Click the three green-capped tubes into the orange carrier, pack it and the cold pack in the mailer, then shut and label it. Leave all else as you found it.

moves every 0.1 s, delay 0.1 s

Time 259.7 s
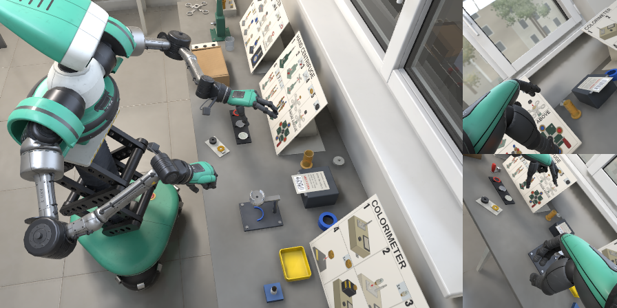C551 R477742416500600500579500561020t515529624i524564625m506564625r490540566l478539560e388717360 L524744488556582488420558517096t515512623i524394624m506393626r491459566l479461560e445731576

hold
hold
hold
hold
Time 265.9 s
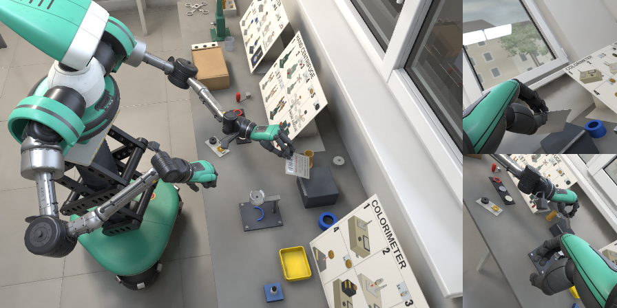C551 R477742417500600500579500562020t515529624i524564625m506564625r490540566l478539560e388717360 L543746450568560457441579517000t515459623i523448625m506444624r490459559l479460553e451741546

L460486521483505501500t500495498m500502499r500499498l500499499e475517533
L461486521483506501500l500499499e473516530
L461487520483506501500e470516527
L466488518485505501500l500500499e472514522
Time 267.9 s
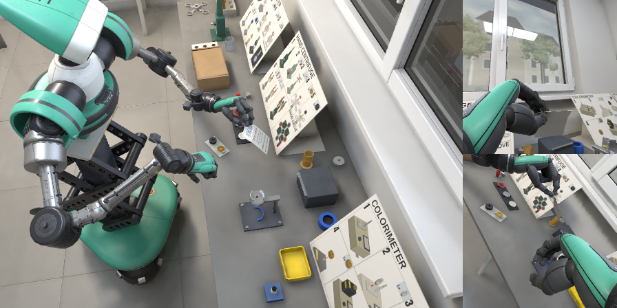C551 R476742427500600500577500564020t515529624i524564625m506564625r490540566l478539560e389716367 L511734474560536429440579490000t515459623i524448625m506445624r490458556l478458551e427752575

B482535520
B480539523
B478542524
B475545526
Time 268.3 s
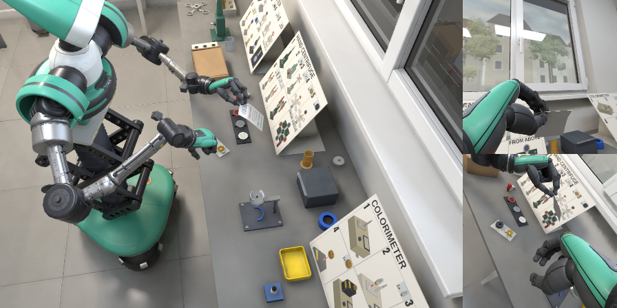C551 R475742451500600500573500569020t515529624i524564625m506564625r490540566l478539560e392716385 L507734501565536433441579486000t515459623i524448625m506445624r490458556l478458551e417752595

B474548528
B474549529
B474550529
B473550529
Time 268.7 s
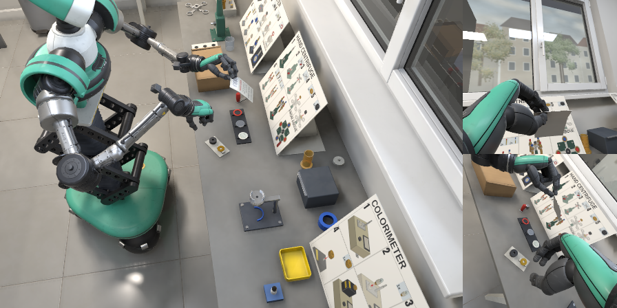C551 R471742479500600500568500574020t515529624i524564625m506564625r490540566l478539560e393716409 L499734531569536438442579482000t515459623i524448625m506445624r490458556l478458551e400752621

B473549528
B474547527
B476546527
B477543526
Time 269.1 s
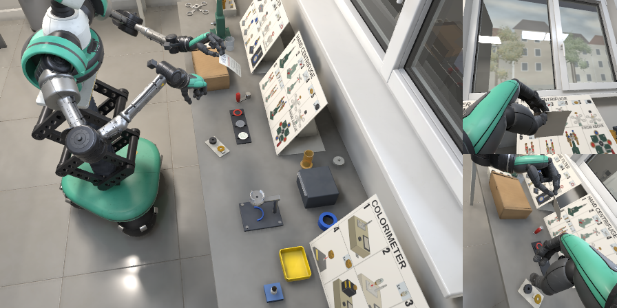C551 R464742512500600500561500579020t515529624i524564625m506564625r490540566l478539560e392716435 L488734565574536444444579477000t515459623i524448625m506445624r490458556l478458551e381752646

B479540523
B481536521
B484532518
B486527515
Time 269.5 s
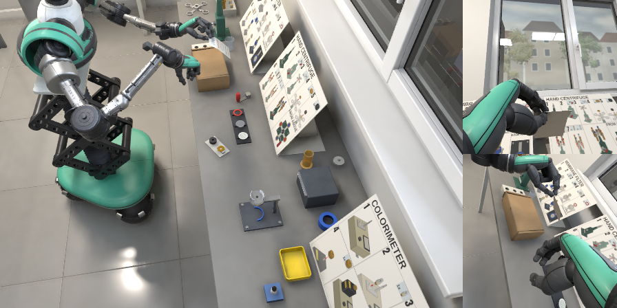C551 R456742538500600500555500583020t515529624i524564625m506564625r490540566l478539560e390716456 L476734593578536449446579472000t515459623i524448625m506445624r490458556l478458551e364752666

B489522512
B492516510
B495510506
hold
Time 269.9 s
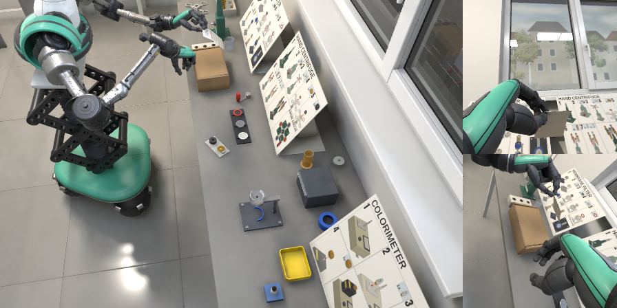C551 R451742552500600500552500586020t515529624i524564625m506564625r490540566l478539560e389716468 L468734608580536453447579470000t515459623i524448625m506445624r490458556l478458551e354752677

hold
hold
hold
hold
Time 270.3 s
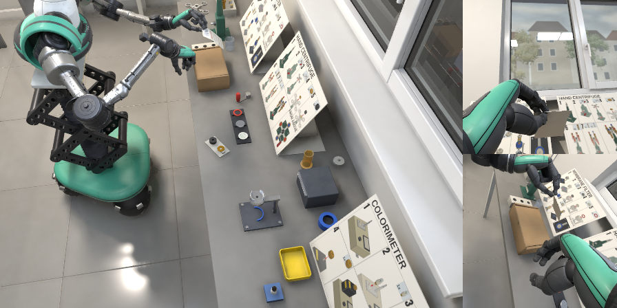C551 R451742553500600500552500586020t515529624i524564625m506564625r490540566l478539560e388716469 L468734609580536453447579470000t515459623i524448625m506445624r490458556l478458551e353752678

R508504508499496498500 L495513498499498501500
R519510515498492496500 L492526493499496502500
R527515521498488494500 L493530492499496503500
R532518525498486493500 L494525493499496502500e491511488
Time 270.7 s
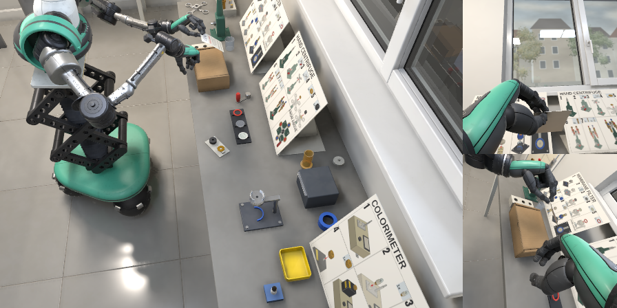C551 R456745557504600499544499590020t515529624i524564625m506564625r490540566l478539560e392719473 L466742607581538455446578468000t515459623i524448625m506445624r490458556l478458551e350755675

R534519527497485492500 L496515496
R534518527497485491500 L498505499499499501500
R533518527498485491500
R532518526498485492500
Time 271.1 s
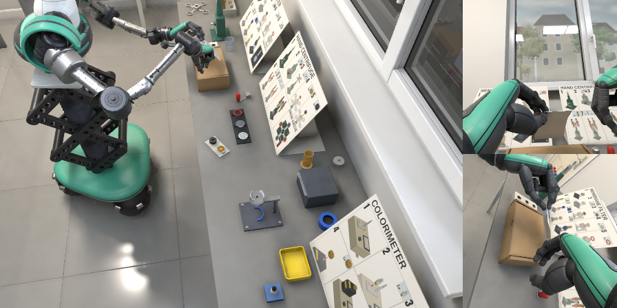C551 R471753569516599497523499597020t515529624i524564625m506564625r490540566l478539560e402724487 L464747606582538457446576465000t515459623i524448625m506445624r490458556l478458551e348759671

R527514521498488493500
R519510515499491495500
R510505507 Lt501496499r499499499
R502502502500499498500
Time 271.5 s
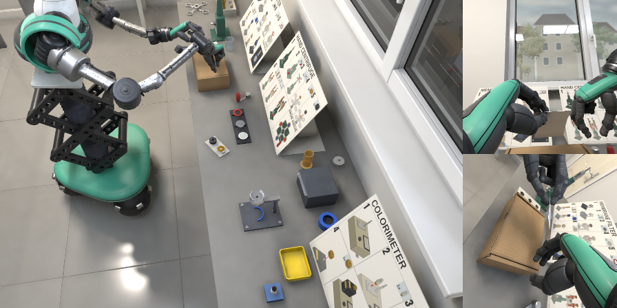C551 R481759577524597498507500600020t515529624i524564625m506564625r490540566l478539560e409726499 L464747606582539457446576465000t515459623i524448625m506445624r490458556l478458551e348758671

R500500499500500499500
hold
R500499500 Lt500498500i499501500m500501500
Lr500501501l501500501
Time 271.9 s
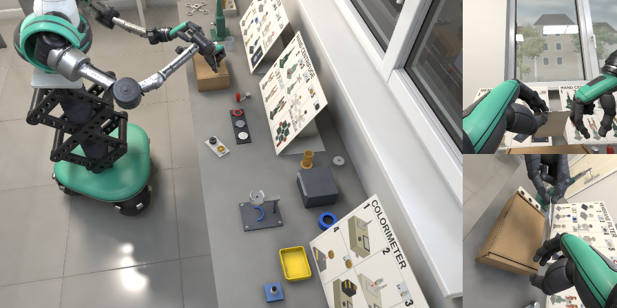C551 R482759577525597498507500600020t515529624i524564625m506564625r490540566l478539560e409726500 L464747606582539457446576465000t515459623i524448625m506445624r489457556l478458551e348758671

Lr500501502
Lt500497499i500503499m500502499l501501502
R500499499
hold
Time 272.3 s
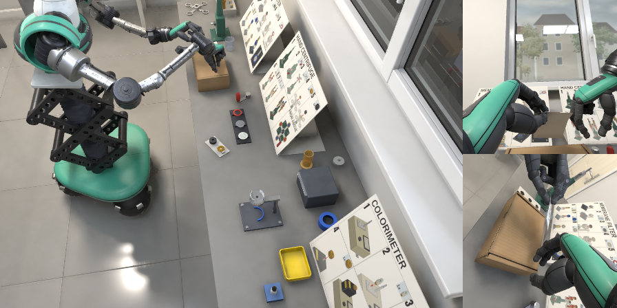C551 R482759577525597498507500600020t515529624i524564625m506564625r490540566l478539560e409726500 L464747606582539457446576465000t515459624i524448625m506445624r490458558l478459552e348758671

hold
hold
L501507502497498499500
L502514504494496499500
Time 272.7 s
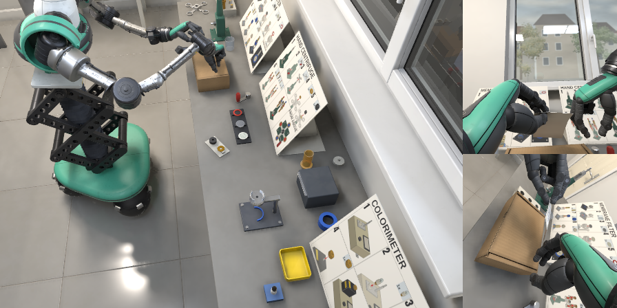C551 R482759577525597498507500600020t515529624i524564625m506564625r490540566l478539560e409726500 L464747606582538457446576464000t515460624i524449625m506445624r490458558l478459553e348758671

L500520503494497499500
R499500503 L498521502496498499500
R497502514500500501500 L493522500
R495505528 L489521499
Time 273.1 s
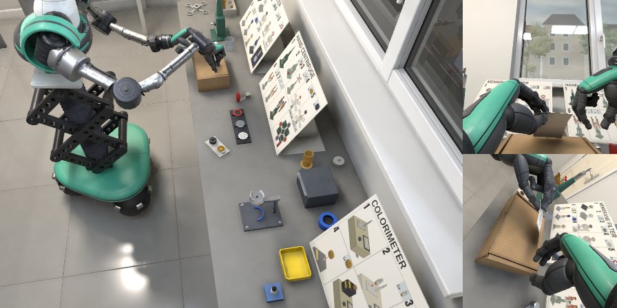C551 R481759578525597498507500600020t515529624i524564625m506564625r490540566l478539560e409726500 L464756607584534458449574457000t515460624i524449625m506445624r490458558l478459553e344762666

R493507541500500502500 L488521498
R491508548500501503500e509499530 L490522498
R492508545 L493522499
R493508536500500502500 L496518499
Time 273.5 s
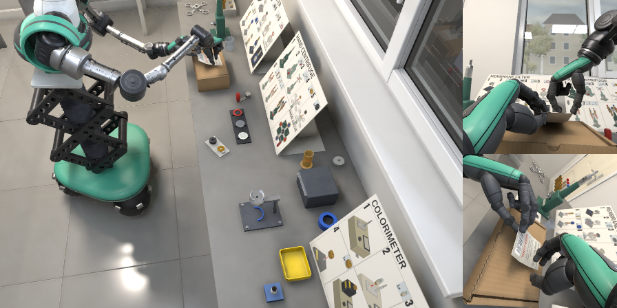C551 R478762596521598498507501600020t515529624i524564625m506564625r490540566l478539560e412726511 L459765606584534458449574457000t515460624i524449625m506445624r490458558l478459553e339764665

R495512523 L499511499
R498516512
R500518504
R500516500
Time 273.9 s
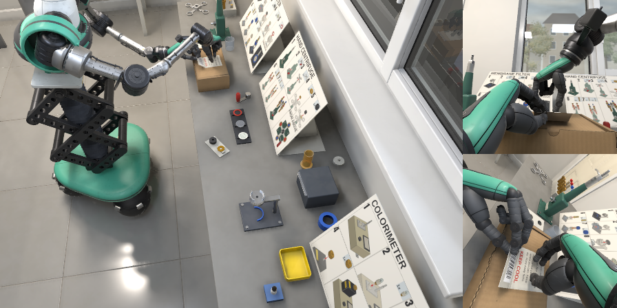C551 R476768605519598498507501600020t515529624i524564625m506564625r490540566l478539560e413727519 L459769606584534458449574457000t515459624i524448625m506445624r490458558l478459553e339764665

R499512499i500501501
L500500500t502496499m500501500
R500511497499500501500 Lt503494499
Ri501504502 Lt503494498m500502499r500500499l500500499
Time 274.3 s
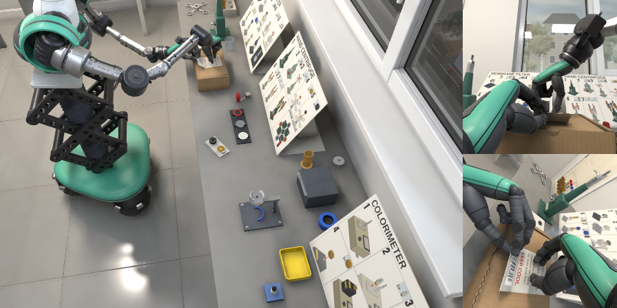C551 R476769606520598499507499600019t515529624i523561624m506564625r490540566l478539560e412729520 L459769606584534458449574457000t514460624i524449625m506445624r490458558l478459553e339764664

Ri501505502 Lt502495498
Ri502505502 Lt502495498i499503499
Ri502506502 Lt502496499
R500511497i502507502 Lt501498500i500501500m500501500
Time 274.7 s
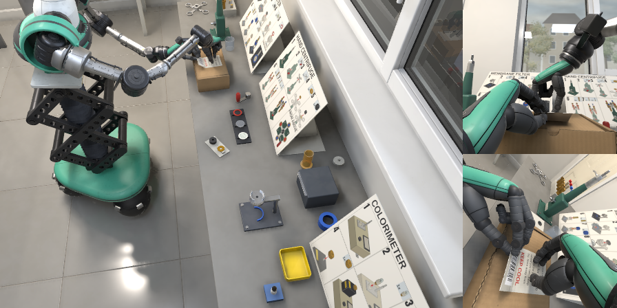C551 R476769606520598500507499600019t515529624i523561624m506564625r490540566l478539560e412729520 L459769606584534458449574457000t515459624i524449625m506445624r490458557l478459552e339764665

Lt500501500i500499500m500499500
Rt500501501i502508503 Li500498500m500498500
Ri502508503 Lt500502500i500497500m500497500
Ri502509503 Lt501503500i500497500m500497500
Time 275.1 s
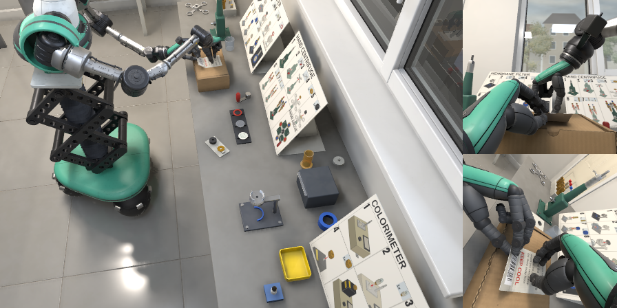C551 R476769606520598500507498600018t515529625i523562625m506564625r490540566l478539560e412729519 L459769606584534458449574457000t514461624i524447625m507444624r490458557l478459552e339764665

Lt501506500i500493500m500495500r500500502l500500502
Ri502510502 Lt502506500m500497501r500500503l501502503
Lt502506500i500495500r500501503l501501505
Rt500500499i503511502
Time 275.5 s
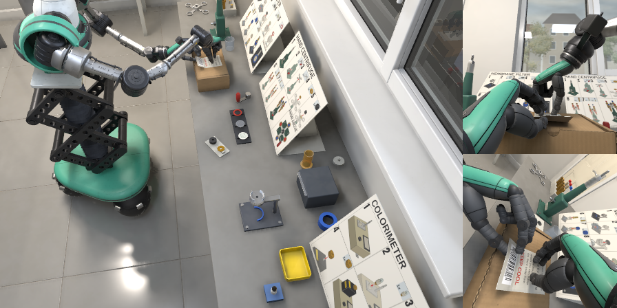C551 R476769606520598500507499600018t515530625i523562625m506564625r490540566l478539560e412729519 L459769606584534458449574457011t513466624i524441625m507439625r490458560l478460554e339764665

Lt503504500r500500502l500500504
Ri503511502 L499499500t504503501r500500502l500500502
Rt500499500i502512502 L497498500t504502501r500500502l500500502
L495499501t504501501r500500502
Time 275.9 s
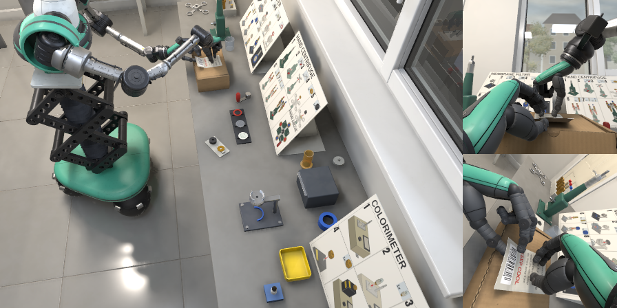C551 R476769606520598500507498600018t515530624i524562625m506564625r490540566l478539560e412729519 L458769606584534458449574457015t515470624i524440625m507439625r490459562l478461558e339764665

L495500502t500498500r500500502
Ri502512503 Lt498497500r500500502
L501500501
Lr500501501
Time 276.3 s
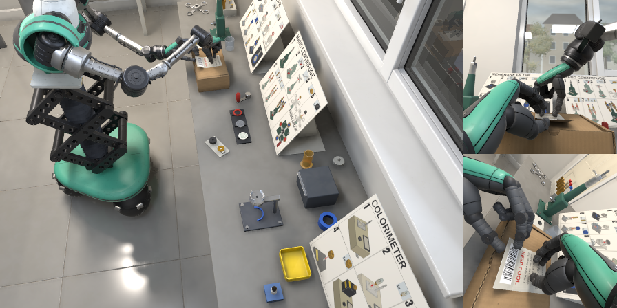C551 R476769605520598500507498600019t515530624i523563625m506564625r490540566l478539560e412729519 L456768606584534458449574457014t516468624i524440625m507439625r490459565l478461559e337764666

Ri503513503 Lr500501501
hold
hold
Ri503514503 L502501501
L503502501
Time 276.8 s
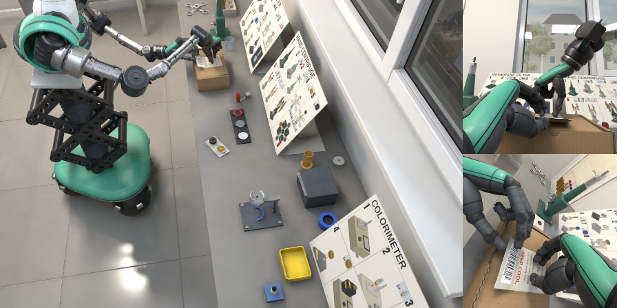C551 R476769605520598500507498600019t515529624i524563625m506564625r490540566l478539560e412729519 L456768607584534458449574457013t515467625i524440625m507439625r490460566l478461559e337764666

hold
hold
hold
Ri503515502 L491500503
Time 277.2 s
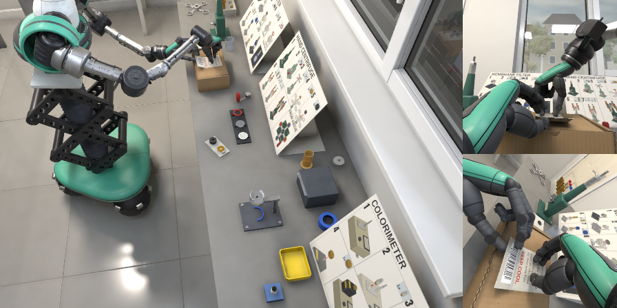C551 R476769605520598500507498600019t515529624i524563625m506564625r490540566l478539560e412729519 L457769607584534458449574457013t515467625i524440625m507439625r490460566l478461559e337764666

L481498505
L477496511
R500511499 L478492517e482489521
R500505500 L478488525e481483528
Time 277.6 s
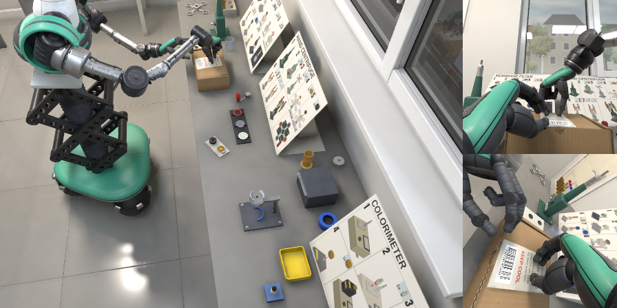C551 R476769605520598500507498600020t515529624i524564625m506564625r490540566l478539560e412729519 L448767610584534458449574457013t515467625i524440625m507439625r490460566l478461559e332762669

R501500500498500500500 L477484533e478477533
R506497502498500497500 L475481537e476471536
R512496503498500493500i501506501 L475480536e478465535
R515499503499500492500i499498500 L479483529e484467529
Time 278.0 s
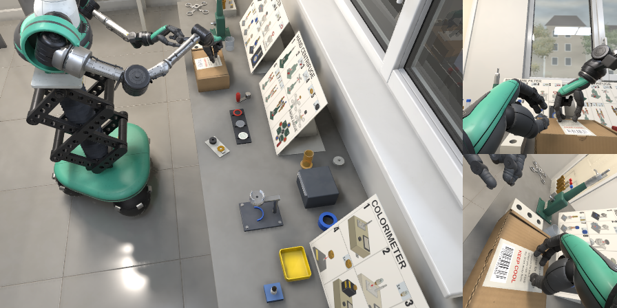C551 R478768606522597498507500600026t515529624i526577627m506564625r490540566l478539560e413728520 L438759624584534458448574457013t515467625i524440625m507439625r490460566l478461559e322753683

R514504502499500492500i498489499 L485488521e490474520
R509511501i498488498 L492495511e495486510
R505514499 L498498503500499499500e499496502
R502515497i498492498
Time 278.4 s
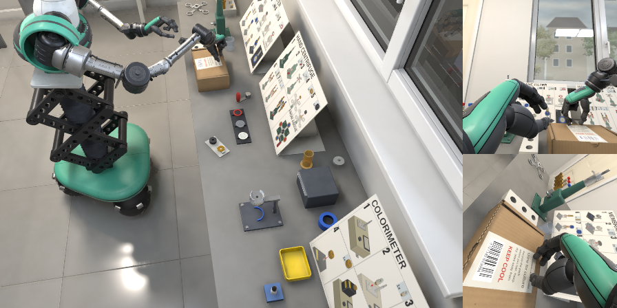C551 R483768608531595499507499600023t515529624i525569626m506564625r490540566l478539560e413727522 L432755631584534458449574457013t515467625i524440625m507439625r490460566l478461559e316741693

R502513495i498493499
R503507494i499493499
R501501493i499493499
R493495494499500504500i500494499
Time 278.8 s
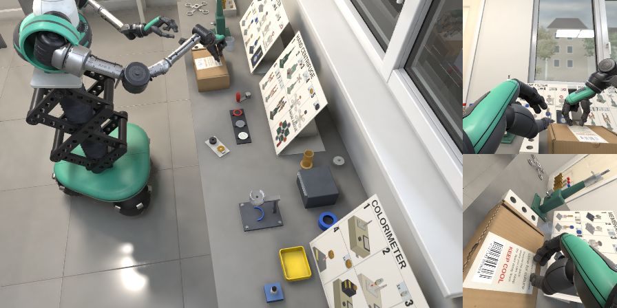C551 R483768607531595499507499600020t515529624i523564625m506564625r490540566l478539560e413728522 L432755631585533459449574456013t515467625i524440625m507439625r490460566l478461559e316741693

R481490495500500508500
R469491494500500508500i501502500
R462497493500500507500i501504501
R467506493
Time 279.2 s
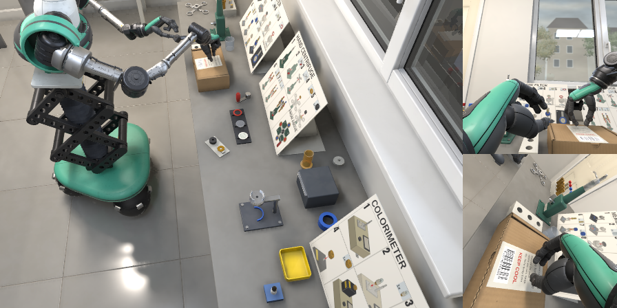C551 R473766604522598498507500600018t515529624i523561624m506564625r490540566l478539560e412728517 L432755631585533459449574456013t515467625i524440625m507439625r490460566l478461559e317741693

R477511495
R488514498
R496513499
R499510499
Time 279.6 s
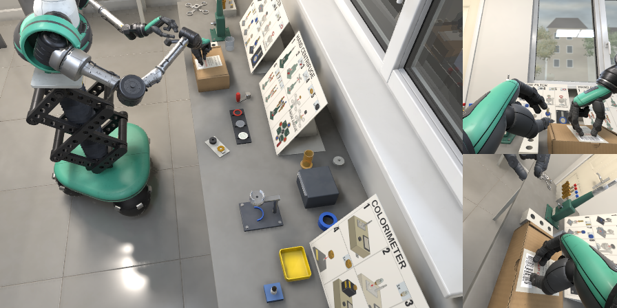C551 R465769603520598499507500600019t515529624i524563625m506564625r490540566l478539560e409732511 L432755631585534459449574457013t515467625i524440625m507439625r490460566l478461559e317741693

R499508499i500502501
R500503498i501503501
R500497498i501504501e503495498
R500497499i501504501
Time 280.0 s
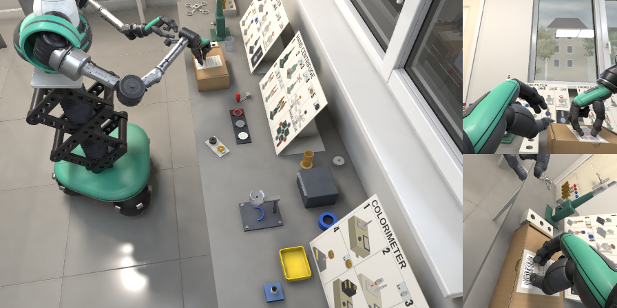C551 R465769603520598499507499600019t515529624i523562625m506564625r490540566l478539560e409732511 L432755631585534459449574456013t515467625i524440625m507439625r490460566l478461559e317741693

R500497500
Ri500499500
hold
hold
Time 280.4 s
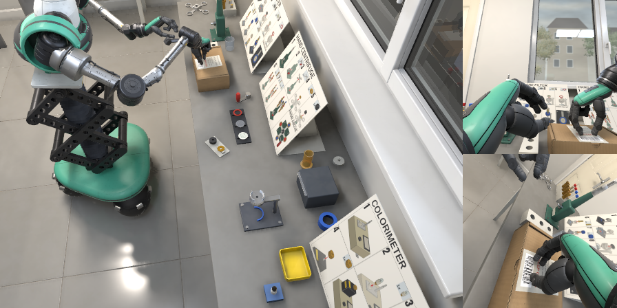C551 R464768603519598498507500600020t515529624i524565626m506564625r490540566l478539560e410731510 L432755631585534459449574456013t515467625i524440625m507439625r490460566l478461559e317741693

hold
L499500500
R500501500
L499499499
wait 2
